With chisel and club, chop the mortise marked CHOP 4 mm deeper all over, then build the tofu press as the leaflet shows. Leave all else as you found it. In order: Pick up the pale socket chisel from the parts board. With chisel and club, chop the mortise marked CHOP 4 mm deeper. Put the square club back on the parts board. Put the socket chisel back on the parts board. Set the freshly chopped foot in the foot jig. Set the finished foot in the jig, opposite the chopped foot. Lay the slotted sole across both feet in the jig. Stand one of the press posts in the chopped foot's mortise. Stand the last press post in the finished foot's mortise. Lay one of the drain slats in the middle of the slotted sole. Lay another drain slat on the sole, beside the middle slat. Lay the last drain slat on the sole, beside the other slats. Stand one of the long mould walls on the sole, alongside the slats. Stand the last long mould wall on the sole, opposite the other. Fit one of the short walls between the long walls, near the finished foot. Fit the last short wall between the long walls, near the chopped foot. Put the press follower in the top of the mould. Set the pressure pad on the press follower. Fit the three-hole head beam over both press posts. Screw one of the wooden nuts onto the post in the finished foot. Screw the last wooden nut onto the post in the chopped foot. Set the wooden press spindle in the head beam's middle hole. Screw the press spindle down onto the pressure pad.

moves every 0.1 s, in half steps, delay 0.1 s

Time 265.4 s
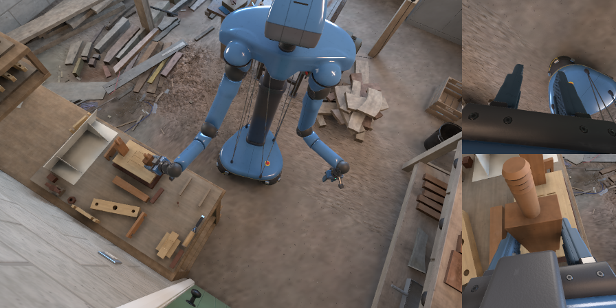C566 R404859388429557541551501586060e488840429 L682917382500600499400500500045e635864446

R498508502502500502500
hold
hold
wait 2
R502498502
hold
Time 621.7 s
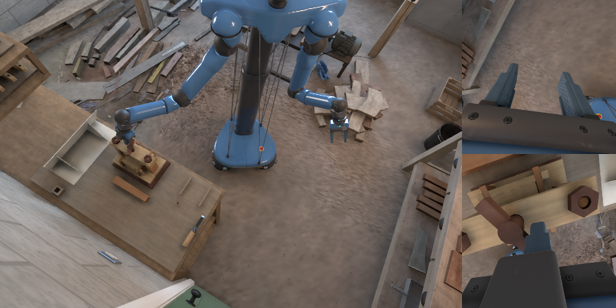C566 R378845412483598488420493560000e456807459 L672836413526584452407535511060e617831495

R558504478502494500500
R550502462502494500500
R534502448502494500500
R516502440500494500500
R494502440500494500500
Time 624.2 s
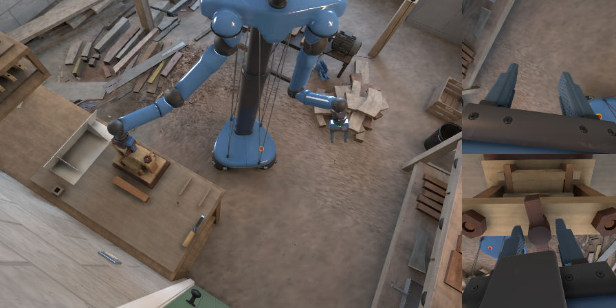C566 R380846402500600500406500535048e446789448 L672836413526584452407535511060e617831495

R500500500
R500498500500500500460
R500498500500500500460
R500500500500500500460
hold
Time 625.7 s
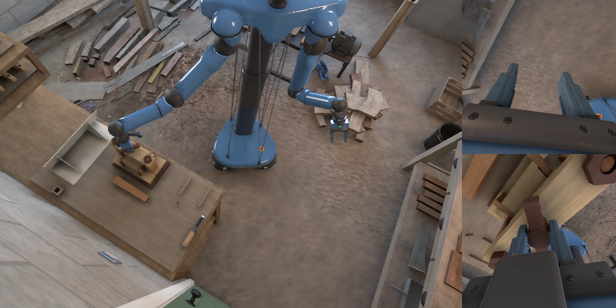C566 R380847402500600500478500598031e446789448 L672836413526584452407535511060e617831495

R500500500500592500500
R500500500500592500500
R500500500500594500500
R500500500500594500500
R500500500500588500500
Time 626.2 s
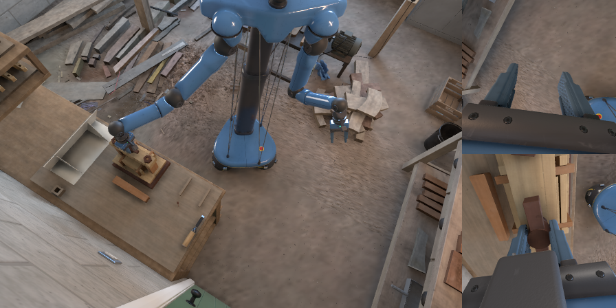C566 R380848402500600500554500584031e446789448 L672836413526584452407535511060e617831495

R500500500500556500500
hold
hold
hold
R500500502500526500500
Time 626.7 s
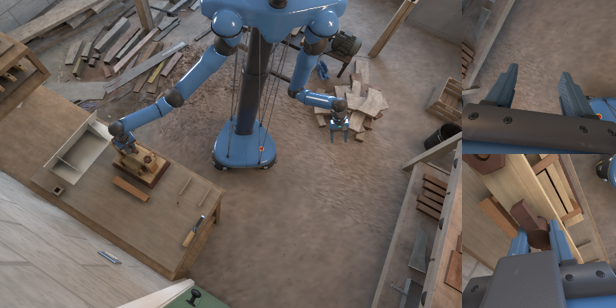C566 R380848402500600500578500563031e446789448 L672836413526584452407535511060e617831495

R500500502500544500500
R500500500502536500500
R500500500
hold
hold
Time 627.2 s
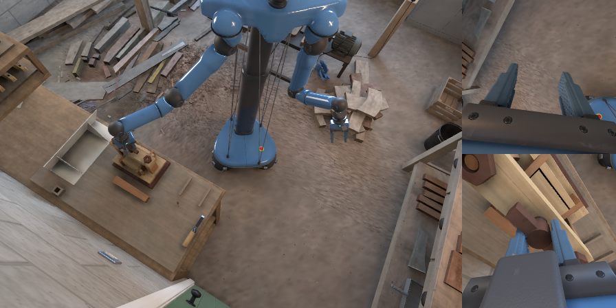C566 R380848402500600500587500549035e446789447 L672836413526584452407535511060e617831495

R500500500500512500513
hold
hold
hold
hold
hold
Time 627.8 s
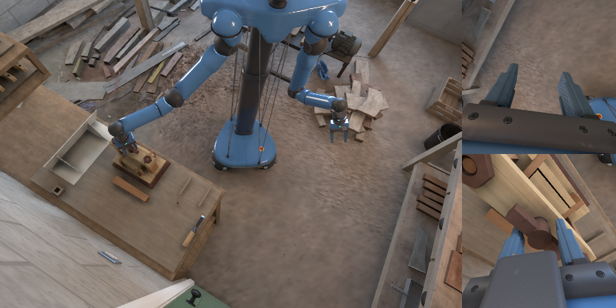C566 R380848402500600500589500545048e446789447 L672836413526584452407535511060e617831495

R502492500
R502480500
R500464500
R500450500
R500454500
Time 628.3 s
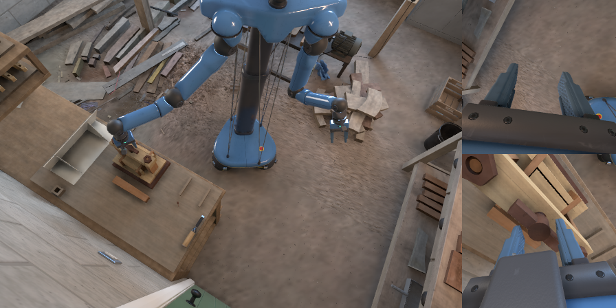C566 R380842402500600500590500544048e446789447 L672836413526584452407535511060e617831495

hold
R500496502
hold
R500500500
hold
R498496504500500500540 L500500500500500500534
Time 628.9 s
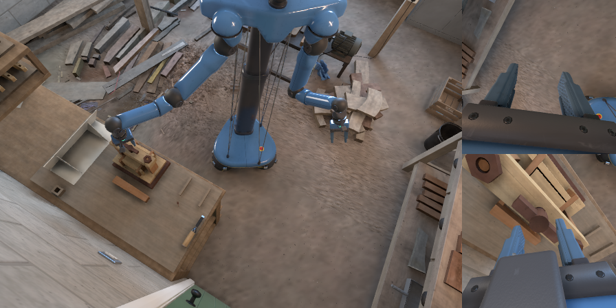C566 R380838402500600500590500544048e445788447 L672836413526584452407535511060e617831495

R488486526500500500540 L502500500
R474474548500500500540
R466470558500500500540
R466468558500500500539
R468468558
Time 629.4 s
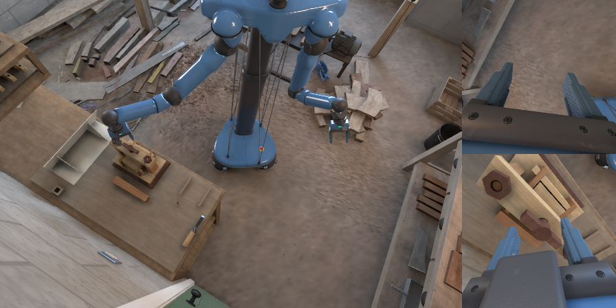C566 R376833410500600500590500544069e443788451 L672836413526584452407535511081e617831495

R470470554
R482482532
hold
R500498500
hold
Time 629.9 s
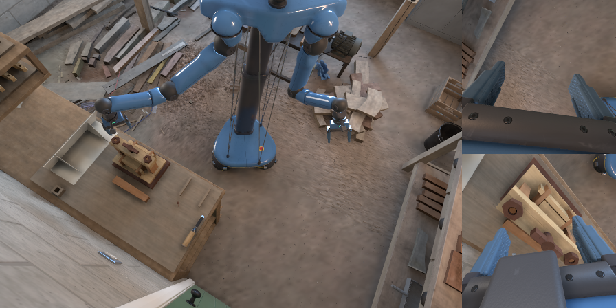C566 R369827421500600500590500544094e439787456 L672836413526584452407535511094e617831495

R500500500
hold
hold
hold
hold
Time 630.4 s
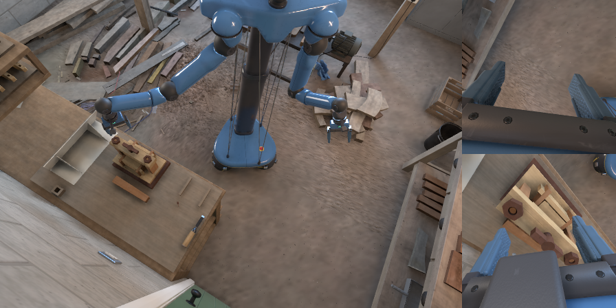C566 R369827421500600500590500544094e439786456 L672836413526584452407535511094e617831495

hold
hold
hold
hold
hold
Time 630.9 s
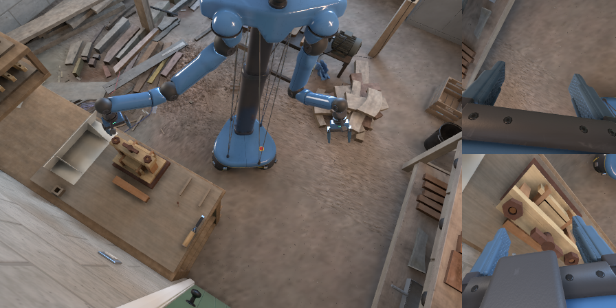C566 R369827421500600501590500544094e439786456 L672836413526584452407535511094e617831495

hold
hold
hold
hold
hold
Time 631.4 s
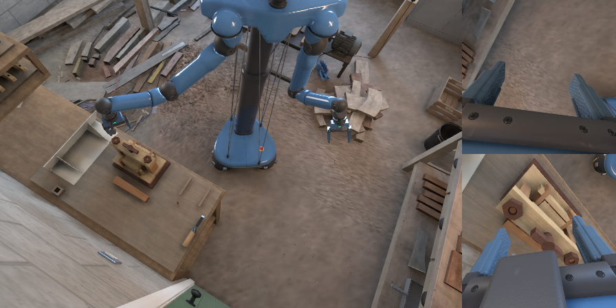C566 R369827421500600501590500544094e439786456 L672836413526584452407535511094e617831495

done
